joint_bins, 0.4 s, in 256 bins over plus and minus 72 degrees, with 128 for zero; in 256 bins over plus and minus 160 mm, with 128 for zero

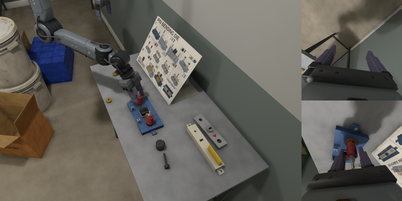R joints -10 4 20 91 -1 -60 17, 418 -456 75, 34 -24 -91, 56 83 0, 43. L joints -50 9 -7 134 -4 -84 -13, 150 220 153, 0 0 -100, 48 88 0, 94. Torso joints 668. Base. Camera 496 -1112 818, -2 65 -76, 100 2 -1

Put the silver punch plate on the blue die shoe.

129 128 131 143 127 110 129 160 128 128 128 128 128 128 128 255 128 128 128 128
